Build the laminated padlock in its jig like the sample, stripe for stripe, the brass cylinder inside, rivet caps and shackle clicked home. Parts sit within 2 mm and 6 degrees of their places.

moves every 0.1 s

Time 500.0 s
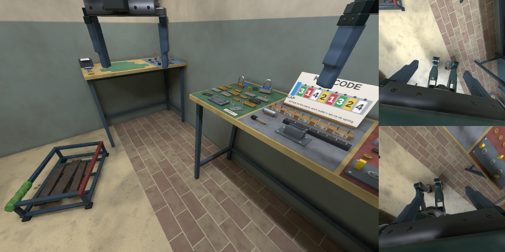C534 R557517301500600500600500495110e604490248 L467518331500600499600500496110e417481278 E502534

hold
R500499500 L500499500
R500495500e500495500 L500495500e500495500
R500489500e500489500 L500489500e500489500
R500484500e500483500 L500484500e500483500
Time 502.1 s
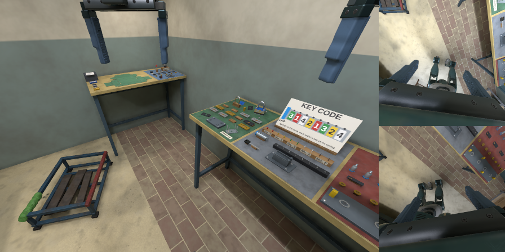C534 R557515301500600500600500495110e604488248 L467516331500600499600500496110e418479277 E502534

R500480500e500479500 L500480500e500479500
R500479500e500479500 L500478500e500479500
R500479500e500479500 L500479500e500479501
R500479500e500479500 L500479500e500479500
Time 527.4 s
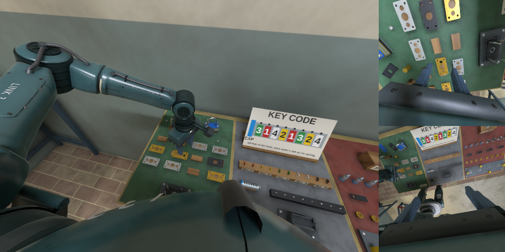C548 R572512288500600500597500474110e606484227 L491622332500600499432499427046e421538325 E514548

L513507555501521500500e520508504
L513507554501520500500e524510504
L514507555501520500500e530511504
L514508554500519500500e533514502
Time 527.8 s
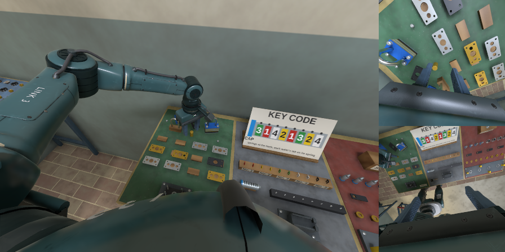C548 R572512288500600500597500474110e606484227 L497625355500600500414499449046e432541326 E514548

L513510553500517499500e537516500
L511513548501515500500
L510513541501511500500
L508512531501508500500
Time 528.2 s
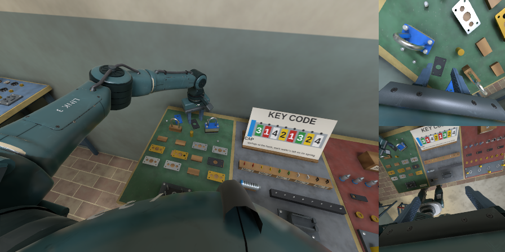C548 R572512288500600500597500474110e606484227 L502630374500600499406500466046e449549325 E514548

L504508516
hold
hold
hold
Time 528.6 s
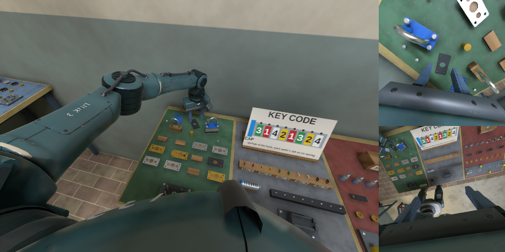C548 R572512288500600500597500474110e606484227 L502631377500600500405500469046e455552324 E514548

hold
hold
L498507502
L496513503
L497517502
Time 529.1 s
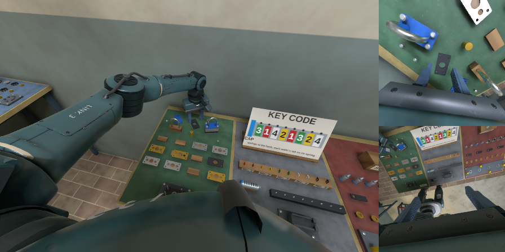C548 R572512288500600500597500474110e606484227 L501634377500600500405500469046e456554323 E514548

L499516501
L500514500
L500509500
L500504500
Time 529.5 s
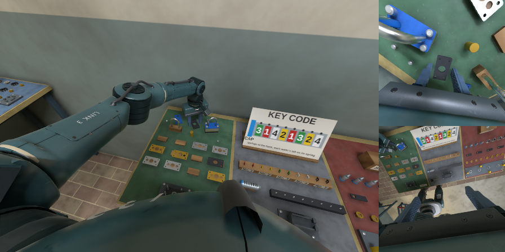C548 R572512288500600500597500474110e606484227 L501640378500600500405500469046e460558321 E514548

hold
hold
L500501500500500500460
L500501500500500500460
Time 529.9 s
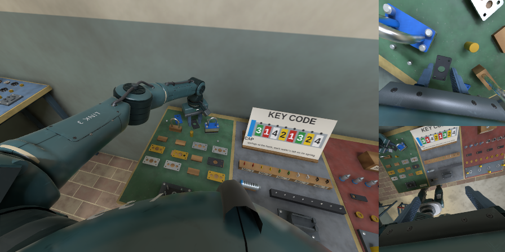C548 R572512288500600500597500474110e606484227 L501640378500600500405500468037e460558321 E514548

L501501501500500500460
L501501501500500500466
L500499499
L499492496500499499500
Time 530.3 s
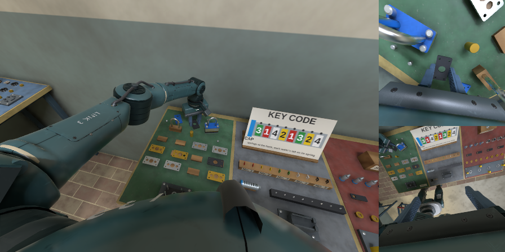C548 R572512288500600500597500474110e606484227 L501640377500600500405500468033e460558321 E514548

L498482492500496500500
L495477482500493500500e463475512
L494477471500491500500e458473510
L491482462499488500500e458476506
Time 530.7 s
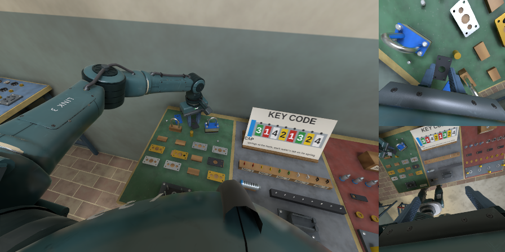C548 R572512288500600500597500474110e606484227 L499630368500600501409500458033e445549326 E514548

L490487454499485500500e460480502
L488492448499483500500e464483500
L488494446499482500500e468485498
L488494446499481500500
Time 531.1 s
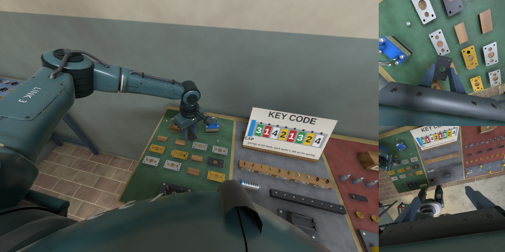C548 R572511288500600500597500474110e606484227 L494626347500600500422500437033e430541326 E514548

L488494447499480500500
L488494447499480500500
L488495447500480500500
L488495447500481500500e488494497
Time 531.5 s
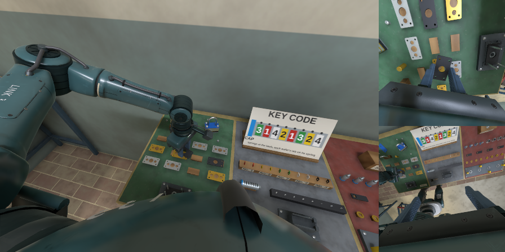C548 R572511288500600500597500474110e606484227 L488624324500600501444501417033e420538324 E514548

L488494447499482500500
L488495447499483500500
L488498447499484501500
L489501450499486501500
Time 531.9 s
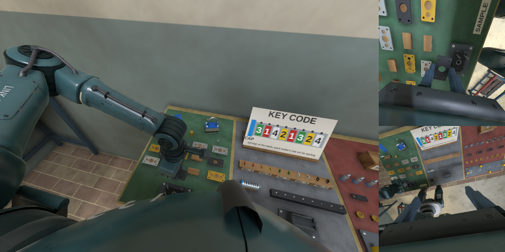C548 R572511288500600500597500474110e606484227 L484622304500600500463500407033e417538323 E514548

L490504457500489500500
L493504470500493500500
L497502486
L500501497499499500500
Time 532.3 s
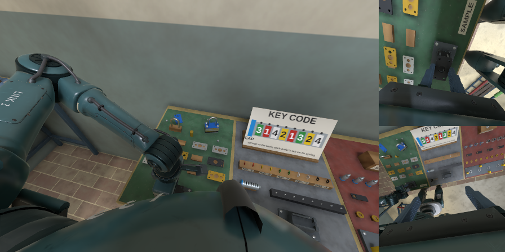C548 R572511288500600500597500474110e606484227 L480623291500600500473500404033e417542323 E514548

hold
L500500500
hold
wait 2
L500503500
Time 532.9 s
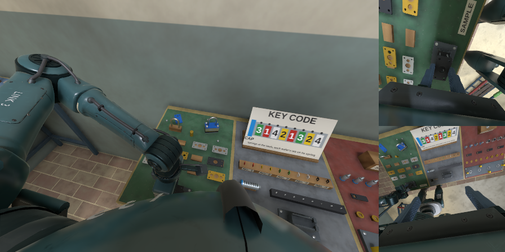C548 R572511288500600500597500474110e606484227 L480623291500600500474500404033e417543323 E514548

L500506500
L500507500
L500507501
L500510501
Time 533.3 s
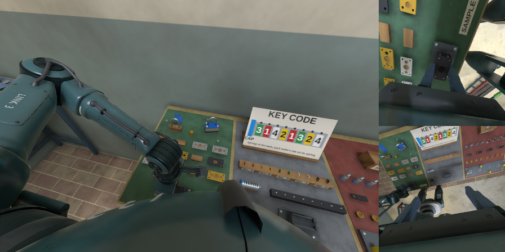C548 R572511288500600500597500474110e606484227 L480626291500600500474500404033e417544323 E514548

L500514500
L500516500
L500515500
L500511500
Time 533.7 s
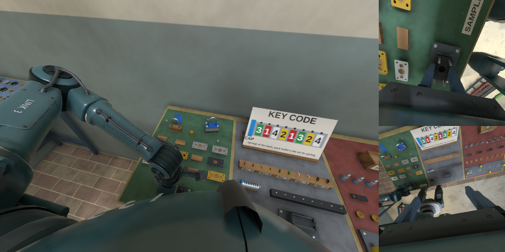C548 R572511288500600500597500474110e606484227 L480633291500600500473500404033e418548323 E514548

L500507500e502502500
L500504500e503498501
Le502500500
hold
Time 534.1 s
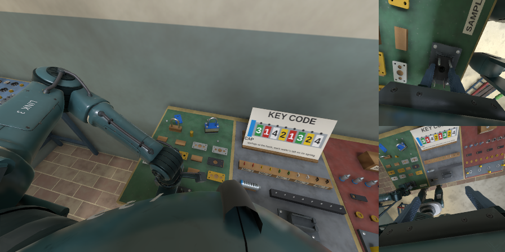C548 R572512288500600500597500474110e606484227 L480634291500600500473500404033e419549323 E514548

hold
L500500500500500500513
hold
hold
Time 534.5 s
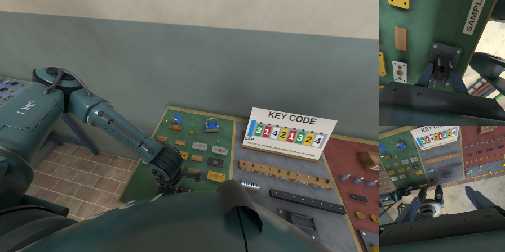C548 R572512288500600500597500474110e606484227 L480634291500600500473500404046e419549323 E514548

hold
L500498500
L501486500
L503473502
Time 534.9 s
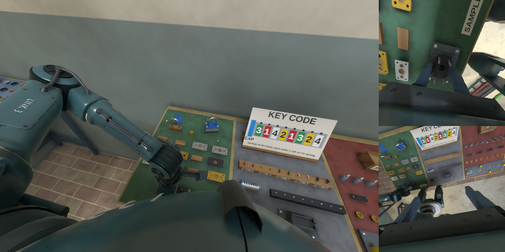C548 R572512288500600500597500474110e606484227 L481630291500600500473500404046e419548323 E514548

L512466510
L523467518
L534479527
L541494532e530493507
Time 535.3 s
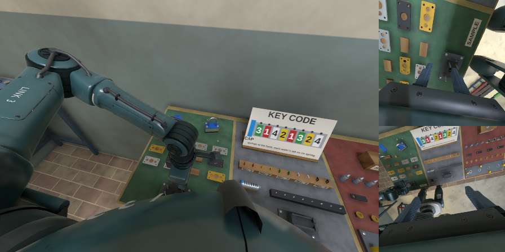C548 R572512288500600500597500474110e606484227 L490620299500600500473500404046e424540325 E514548

L543506533e534500506
L542512533
L542515533
L541515533
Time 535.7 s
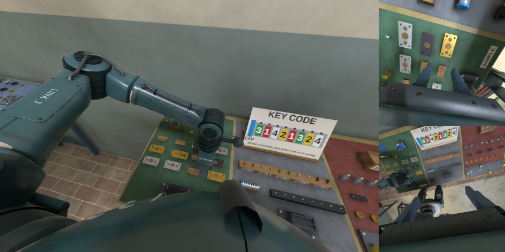C548 R572512288500600500597500474110e606484227 L510625314499600500473499404046e439543327 E514548

L537514529
L530512524
L517507514
L505503505
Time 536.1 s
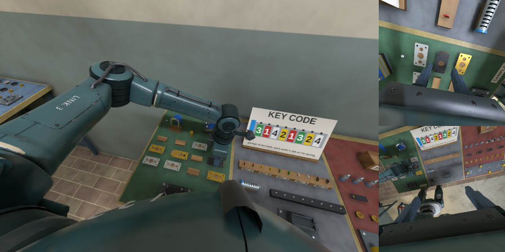C548 R572512288500600500597500474110e606484227 L520629322499600500473499404046e450547325 E514548

L500501501
hold
hold
hold
L499507500
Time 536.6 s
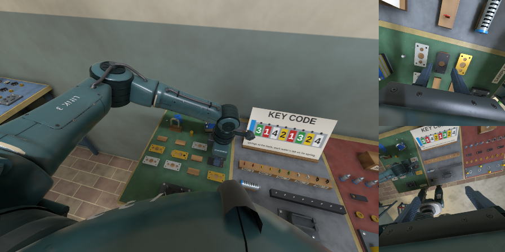C548 R572512288500600500597500474110e606484227 L521629322500600500473500404046e450547325 E514548

L498514501
L498518501
L500517501
L500513500e503506498
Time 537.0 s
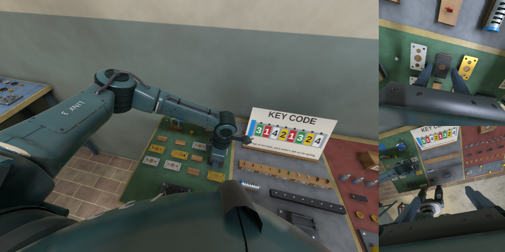C548 R572512288500600500597500474110e606484227 L520636323500600500473500404046e451551324 E514548

L500509500e502502499
Le501500500
hold
hold
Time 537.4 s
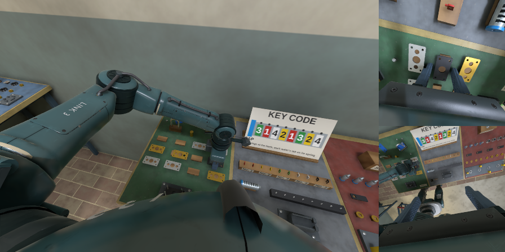C548 R572512288500600500597500474110e606484227 L520638323500600500473500404046e451552324 E514548

hold
L500500500500500500460
L500500500500500500460
L500500500500500500460
L500500500500500500465
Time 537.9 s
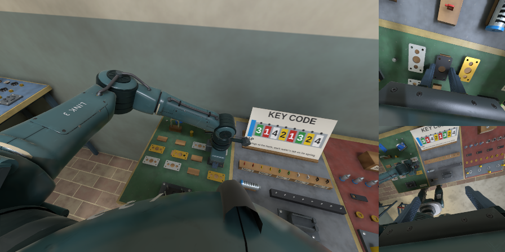C548 R572512288500600500597500474110e606484227 L520638323500600500473500404034e451552324 E514548

hold
hold
L499499500
L495494496
L490487491
